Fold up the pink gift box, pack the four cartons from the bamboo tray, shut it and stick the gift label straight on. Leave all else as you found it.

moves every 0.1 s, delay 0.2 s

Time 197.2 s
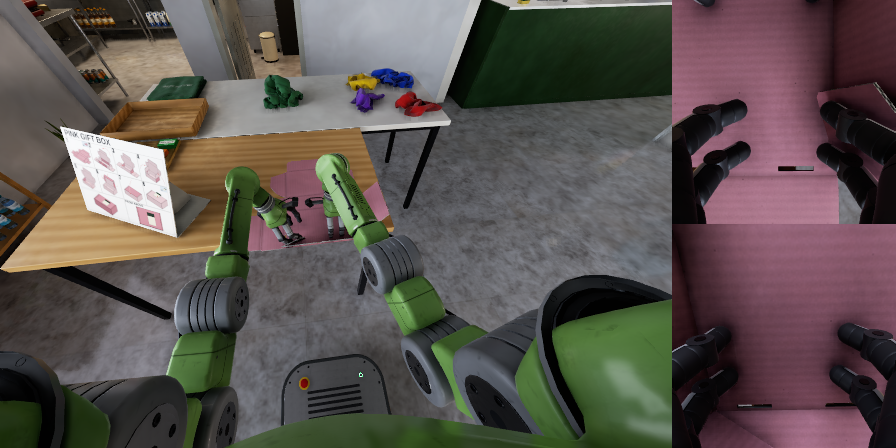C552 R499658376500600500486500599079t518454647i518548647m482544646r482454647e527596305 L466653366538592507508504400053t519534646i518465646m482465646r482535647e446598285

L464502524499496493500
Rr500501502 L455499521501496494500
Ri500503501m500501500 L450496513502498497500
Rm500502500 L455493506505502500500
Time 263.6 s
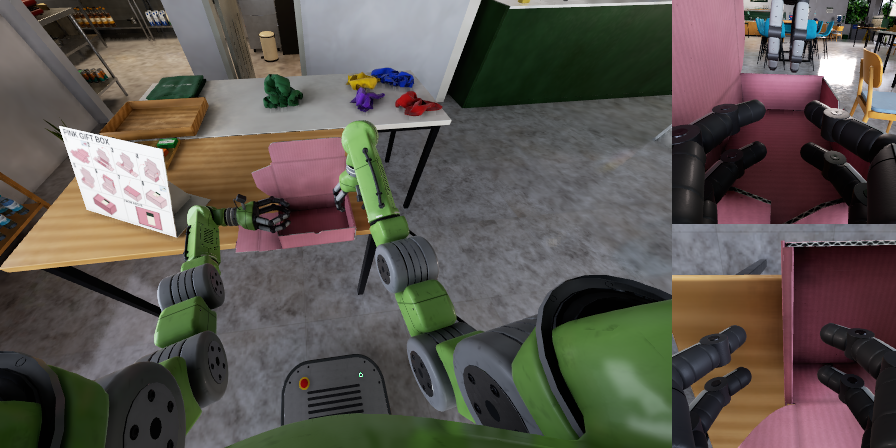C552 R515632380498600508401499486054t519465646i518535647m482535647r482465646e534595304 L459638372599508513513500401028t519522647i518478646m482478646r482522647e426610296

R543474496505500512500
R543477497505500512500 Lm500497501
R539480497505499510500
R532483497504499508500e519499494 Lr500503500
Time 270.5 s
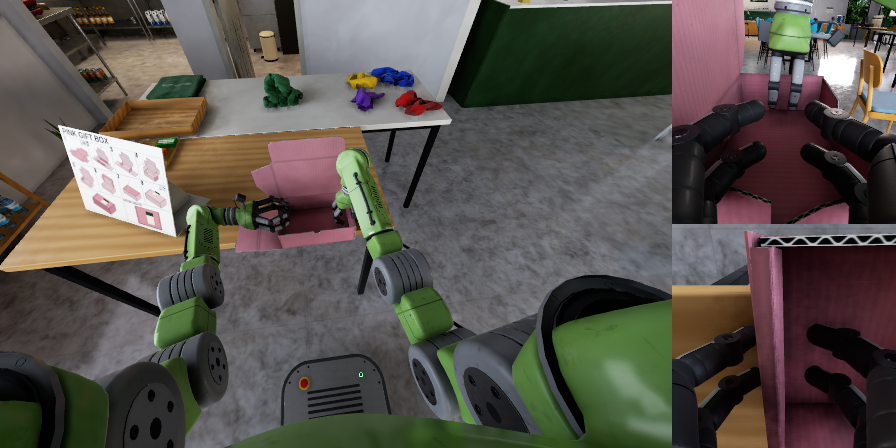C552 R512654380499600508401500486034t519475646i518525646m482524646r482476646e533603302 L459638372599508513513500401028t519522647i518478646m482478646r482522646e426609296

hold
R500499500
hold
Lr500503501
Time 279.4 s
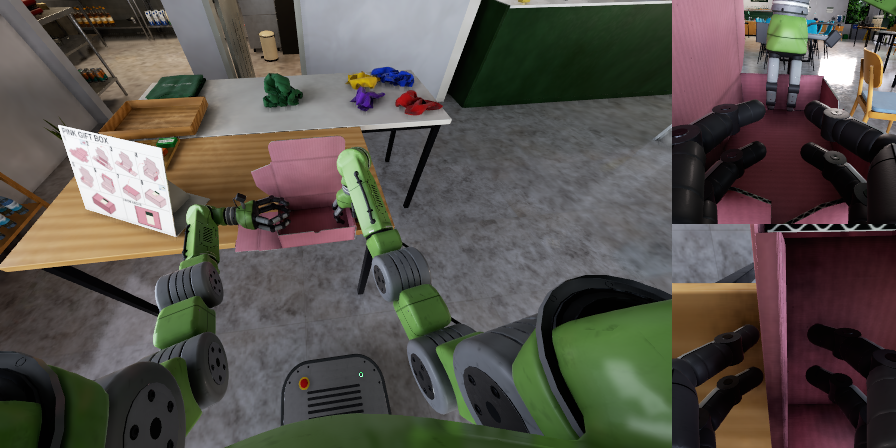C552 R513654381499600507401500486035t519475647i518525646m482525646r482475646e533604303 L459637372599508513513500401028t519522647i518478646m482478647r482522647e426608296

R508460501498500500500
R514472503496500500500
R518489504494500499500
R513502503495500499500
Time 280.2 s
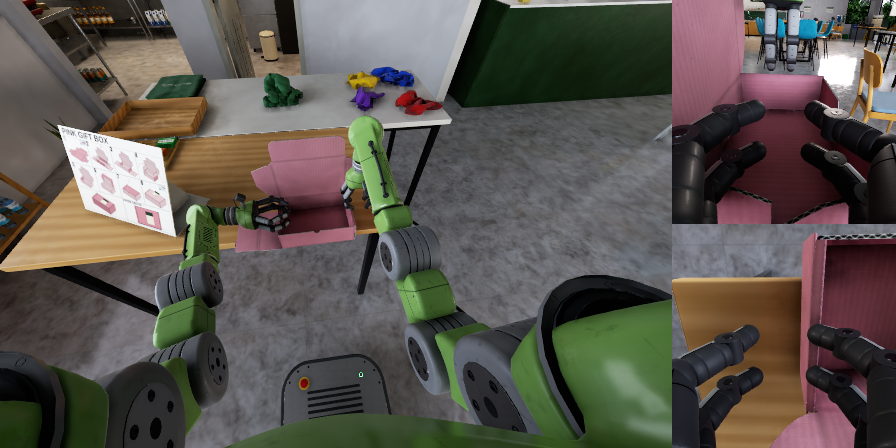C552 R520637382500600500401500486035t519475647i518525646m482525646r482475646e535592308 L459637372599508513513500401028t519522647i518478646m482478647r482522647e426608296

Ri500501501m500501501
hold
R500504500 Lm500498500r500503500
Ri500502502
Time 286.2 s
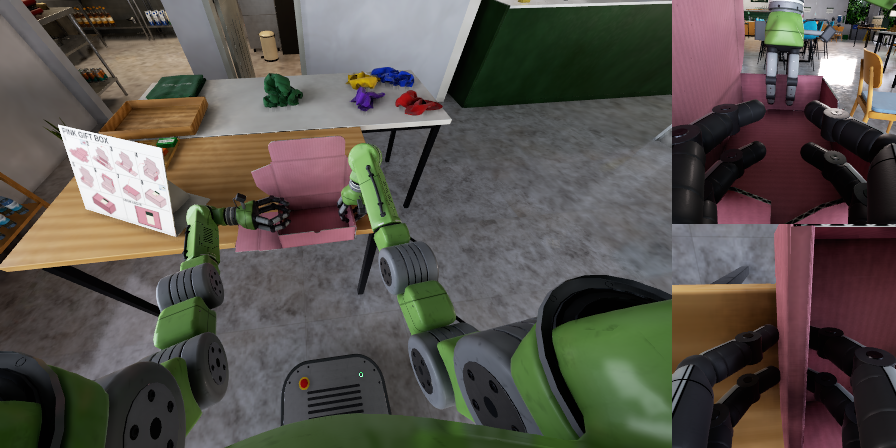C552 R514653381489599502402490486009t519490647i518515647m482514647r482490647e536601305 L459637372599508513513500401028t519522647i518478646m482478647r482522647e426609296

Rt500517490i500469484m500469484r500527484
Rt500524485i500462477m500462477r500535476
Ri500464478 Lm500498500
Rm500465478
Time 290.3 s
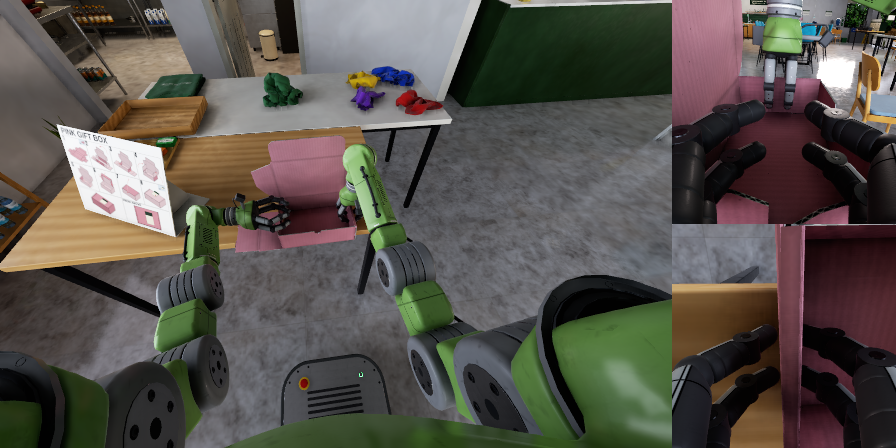C552 R514653380494600503401494486011t519488646i518515646m482515647r482488647e535601304 L460637371599506513513499401028t519522647i518478646m482478646r482523647e427609295

Rr500498500
hold
R500500499
R500500498 Lm500499500
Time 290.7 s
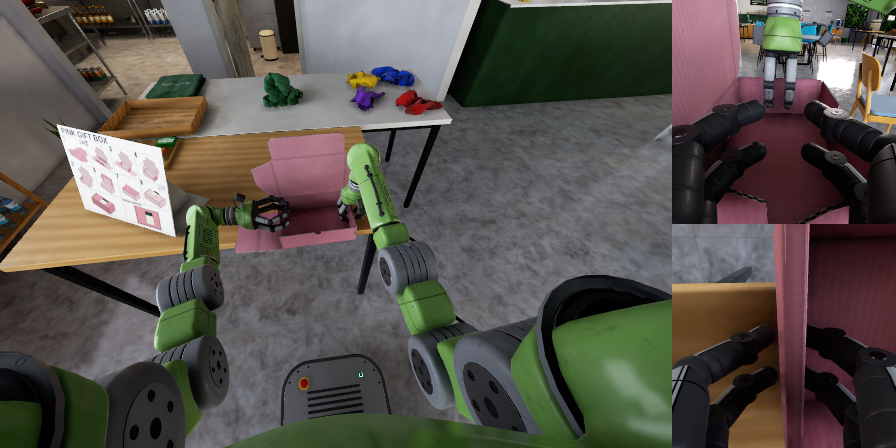C552 R514653380491600502401491486013t519486646i518515646m482515647r482487647e536600304 L460636371599506513513499401028t519522647i518478646m482478646r482522646e427609295

R501500498
hold
hold
hold
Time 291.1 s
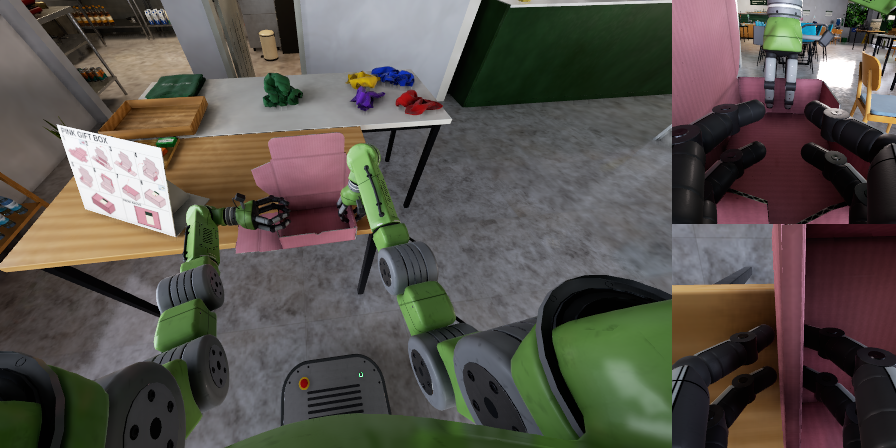C552 R514653380491600502401492486013t519486646i518515646m482514647r482486647e536600304 L460636371599506513513500401028t519522647i518478646m482478646r482522646e427609295

L501502499m500501500
L501503498
L501504498
L501505498r500499501
hold
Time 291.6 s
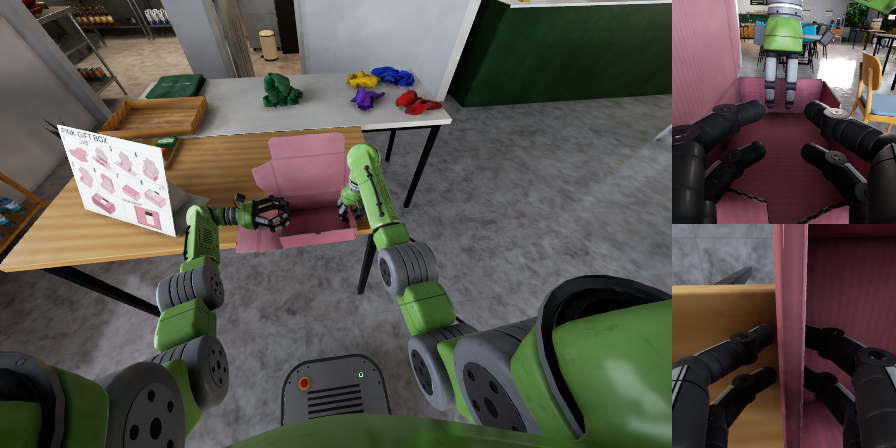C552 R514653380491600502401491486013t519486646i518515646m482514647r482486647e536601304 L460637371599506513513500401028t519522647i518478646m482478646r482522646e426609295

hold
L501504499m500499501
hold
Rt500503500i500498500m500497500r500503500
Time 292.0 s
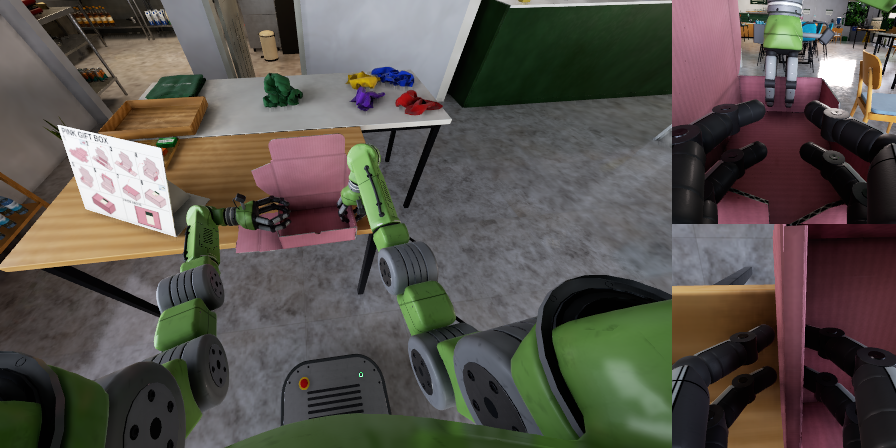C552 R514653380491600502401491486013t519486646i518515646m482514647r482486647e536601304 L460637371599507513513500401028t519522647i518478646m482479646r482521647e426609295

Rt500505500i500496500m500494500r500505500 Lr500501499
Ri500496500r500505500 Lm500498500
Ri500495500m500499499r500505500
Ri500499499m500496498r500502499
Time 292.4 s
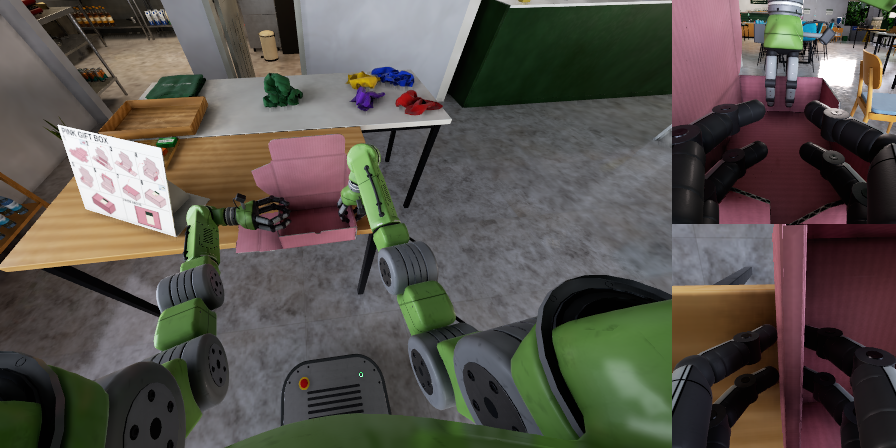C552 R514653380491600502401491486008t519489647i518513646m482512647r482489647e536601304 L460637372599507513513500401028t519522647i518478646m482479647r482521647e426609296

Rt500511495i500485493m500482492r500516492 Lm500497500r500502500
Rt500520489i500472484m500469483r500529483
Rt500526484i500464477m500462475r500536476 Lm500496500
hold
R500499499501500497500m500463476
R499500499501500494500t500524486 Lr500502501
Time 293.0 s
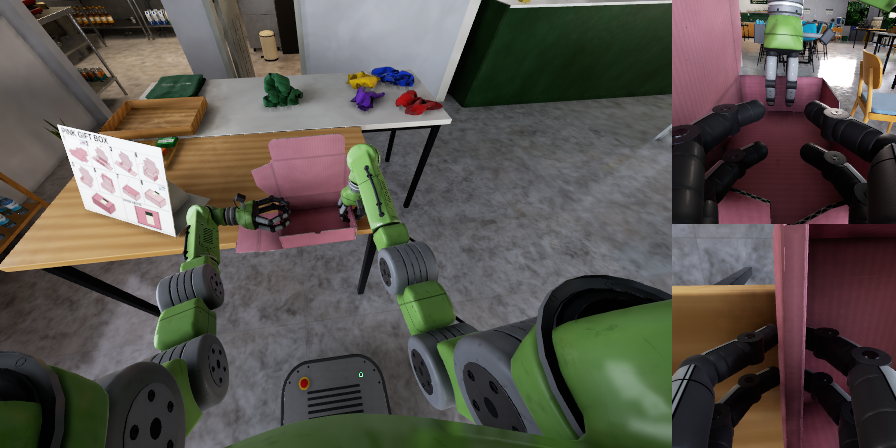C552 R514653380491600502401492486003t519491646i518510646m482510646r482491646e536601304 L460637372599507513513500401028t519522647i518478646m482479646r482521646e426609295

R499500499501500492500
R499500499501501492500 Lm500496501
R499500499501501492500
R499500500501500491500
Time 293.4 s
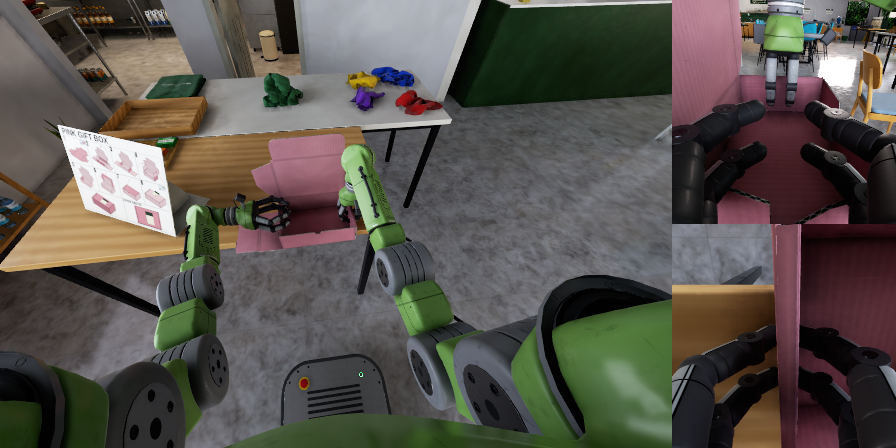C552 R514653380499600503401499486003t519491646i518510645m482510646r482491646e534600304 L460637372599507513513500401028t519522647i518478646m482479646r482522647e426609295

R499500500501500491500i500467479m500464477 Lm500496500
R499500499501501492500
R500500499501501495500 Lr500501500
hold
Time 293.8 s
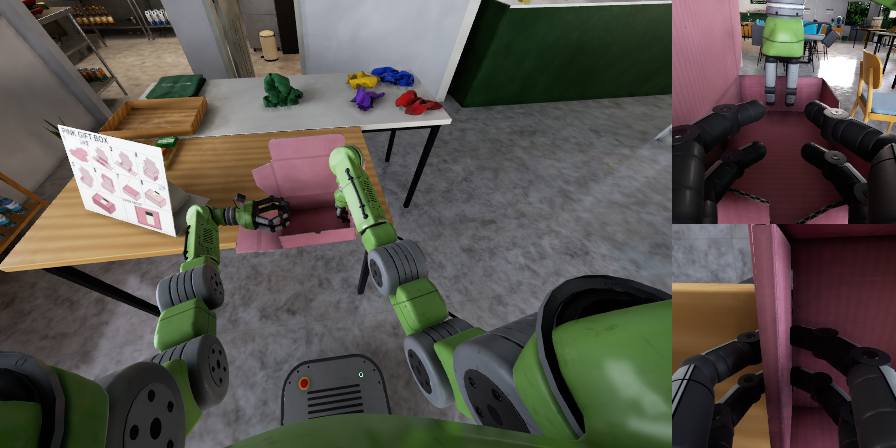C552 R514653380511599505402511486003t519491646i518510645m482509646r482491646e531600304 L460637372599507513513500401028t519522647i518478646m482478647r482522647e426609296

Rt500526485i500468481m500465479r500536476 Lm500496501
R501500500500500500500
hold
Rt500520489i500475487m500473485r500529483 Lt500503500i500497501m500493501r500504500
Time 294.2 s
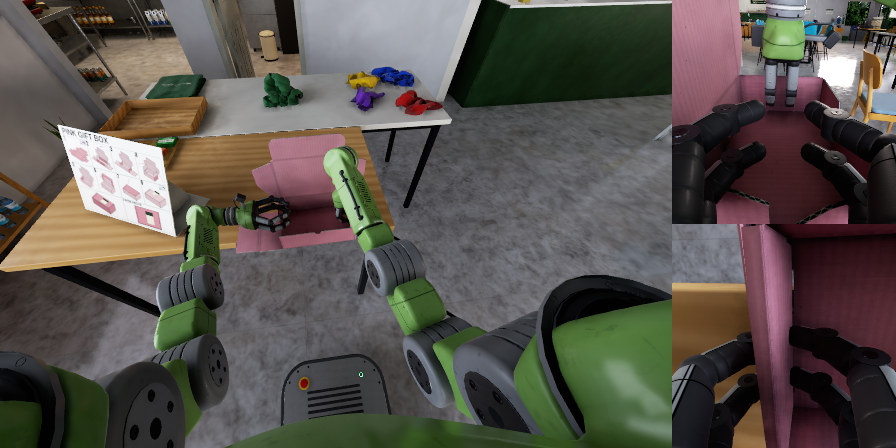C552 R514653380515599506402516487003t519491646i518509645m482509645r482491646e530600304 L460637372599507513513500401028t519522647i518478646m482478646r482522647e426609296

Rt500507497i500491497m500490496r500511496 L505504499t500508500i500491500m500487500r500511499
Rt500499500i500500501m500500501r500499500 L509504499t500513500i500487500m500480499r500518499
Rt500499500i500501500m500501500 L512504500i500489500m500479499r500519499
R501499500500500500500t500499499i500502499m500502499r500499499 L512505500m500482499r500516499
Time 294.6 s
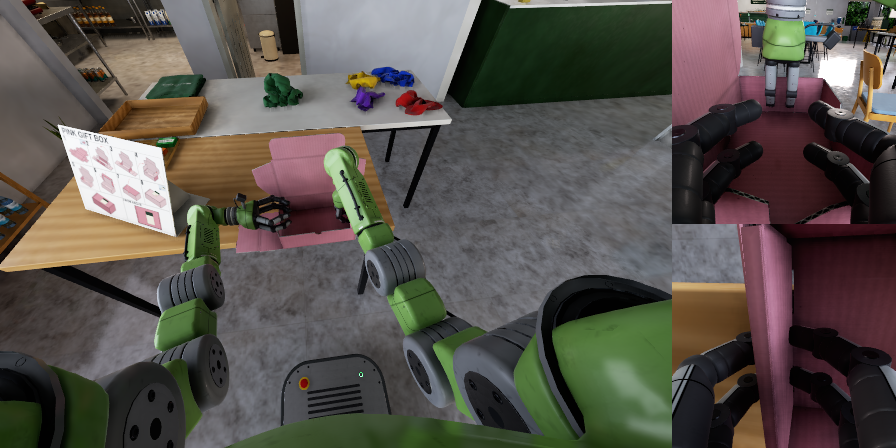C552 R514653380515599506402515487004t519490647i518510645m482510646r482490647e530600304 L461637372599507513513500401038t519527647i518474647m482473647r482526646e427609296

R502490500500500502500t500499499i500502499m500502499r500499499 L510505499m500488499
R502478499500499505500t500494499i500506500m500505500r500494499 L507502498499500499500m500493499
R502465498501499508500t500489500i500513501m500512500r500488500 L501491497501500500500m500496500r500503500
R500459497501499509500t500485500i500519501m500518500r500484500 L494481496504501501500m500499500r500500501
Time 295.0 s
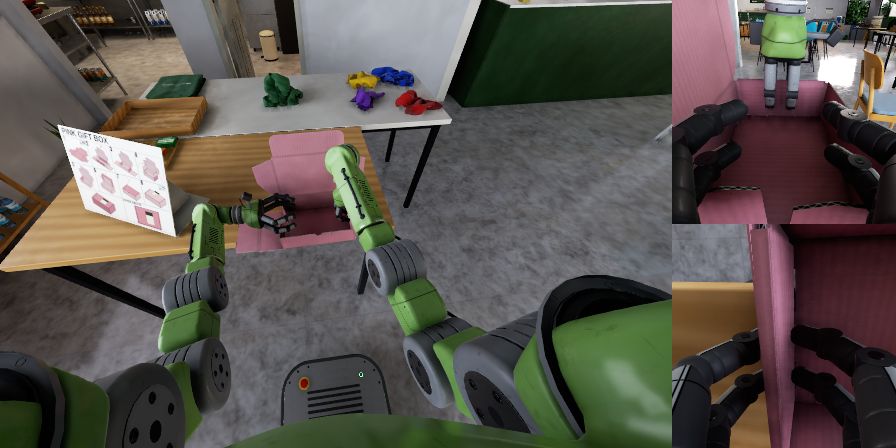C552 R514650380513599506402513487010t519487646i518513645m482513646r482488647e530599304 L464636372599507513513500401054t519535647i518465647m482457646r482542645e429610295

R486463495500500508500t500483500i500520501m500519500r500482500 L486482494510502504500m500505501r500495501
R471475492499500506500t500482500i500519500m500518500r500481500 L481491491514502506500m500509501r500492501
R461492491498500503500i500511500r500487500 L478497491516502507500m500509501
R460508492 L477498492517502507500
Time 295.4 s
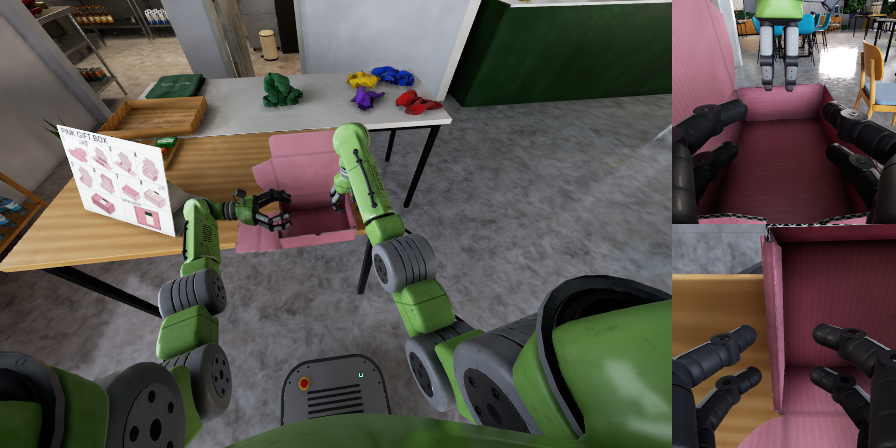C552 R510635379501600507401502486046t519470646i518532646m482531646r482471647e532593303 L461631370599511512511511401055t519536647i518465647m482456646r482542646e428609292

R474528495 L477499492516503508500
R490541497 L478499491516503508500
R499544498 L479498491516502508500r500499500
R502540498 L479499491516502508500
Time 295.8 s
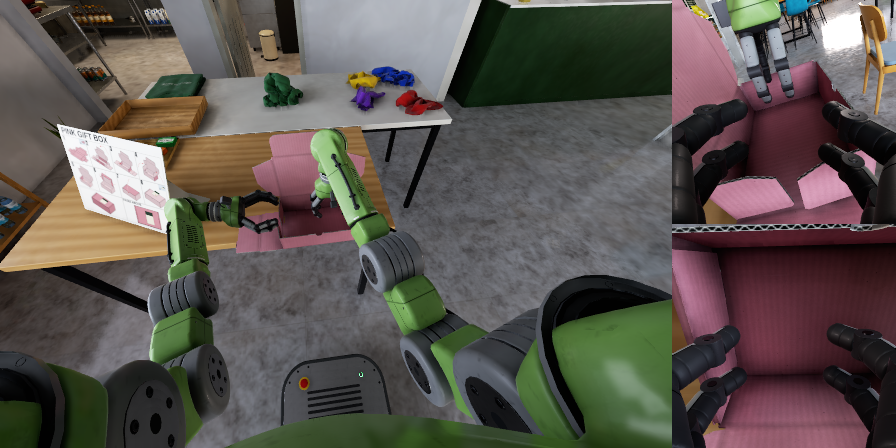C552 R497642376500600505401501486064t519460646i518540646m482540646r482461647e527592303 L451631367597518513506535407055t519536647i518465647m482464647r482536647e425609291

R502527499 L479500490516502508500
R501517499m500500501 L478501490516502509500
R501511499 L479502489515502509500
R501512499 L480504488515502509500
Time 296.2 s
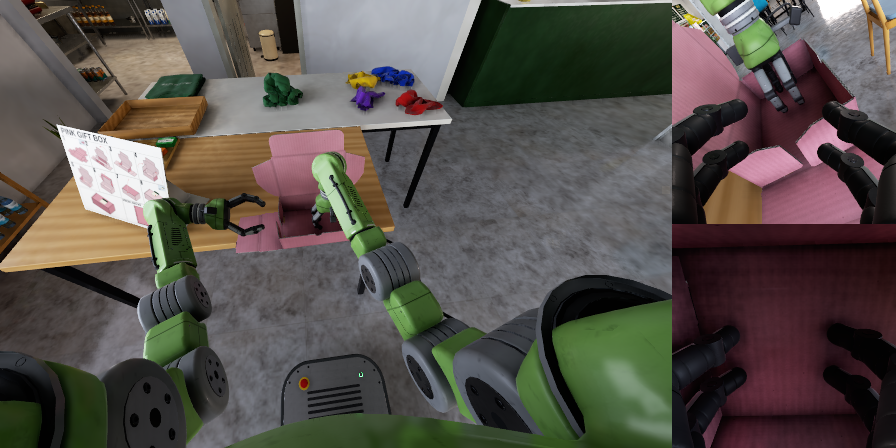C552 R496656376499600505401500486064t519460646i518540646m482540646r482461647e527600302 L441631363595526516498557418055t519536647i518465647m482464647r482536647e421609288

R502513499i500501502 L480507488515501510500
L481510489515500510500
Rt499501501 L481512488514499510500
Ri500502503 L482513487514499511500
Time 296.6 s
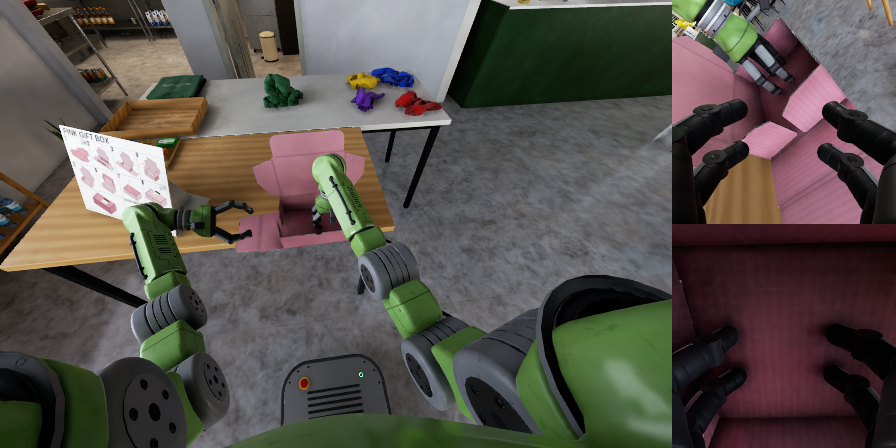C552 R496657378499600506401500486064t519459646i518539645m482540647r482461647e526601304 L431634360591535521487574434055t519536647i518465647m482464647r482536647e420611285

L482513486514499511500
Rt499501501 L482514485514499511500
L482515485514499511500
Rt499501501i500503502 L482514486514499511500
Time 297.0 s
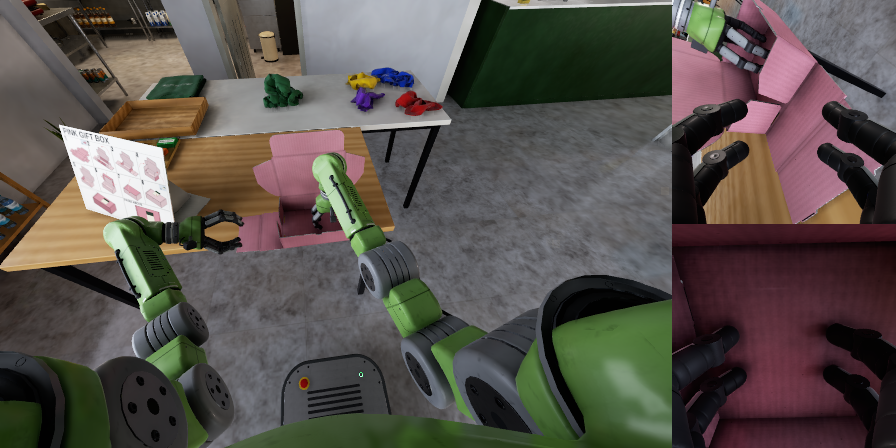C552 R496657378499600505401499486064t519460646i518539646m482540647r482461647e526600304 L423640354585543532476584451055t519536647i518465647m482464647r482536647e420616278

L482514486514498511500
Rt499501501i500503502 L483515486514498511500
L485514487513499510500
L486512490511499508500
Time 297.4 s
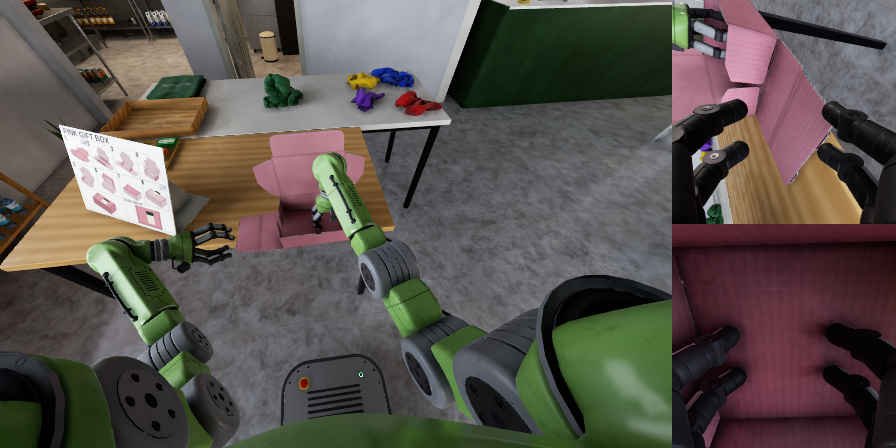C552 R496657378499600505401500486063t519460647i518539646m482540647r482461647e527600304 L414646348576548544463587469055t519536647i518465647m482464647r482536647e422623270

L492507494506499505500
Ri500503503 L498502499502500502500
Ri500504503 L501500501
hold
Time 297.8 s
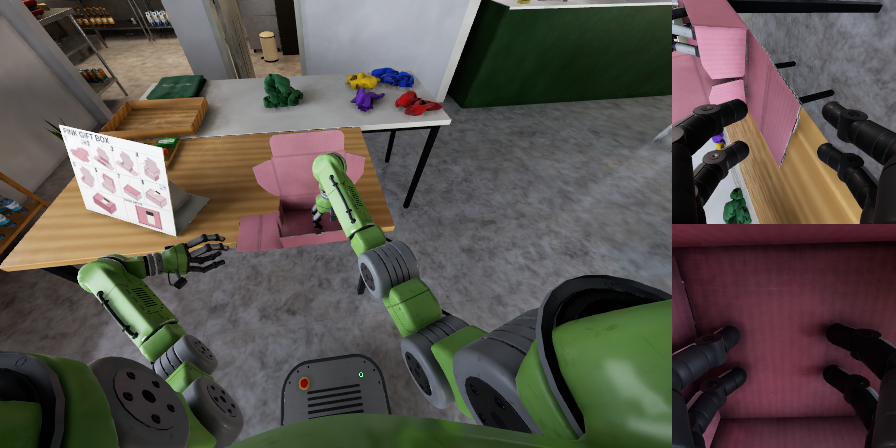C552 R496657378499600505401500486063t519460647i518539646m482540647r482461647e526600305 L409650344571549551455587480055t519536647i518465647m482464647r482536647e424627264

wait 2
Rt499501500i500505502
L500501502
Ri500505501
L501500502
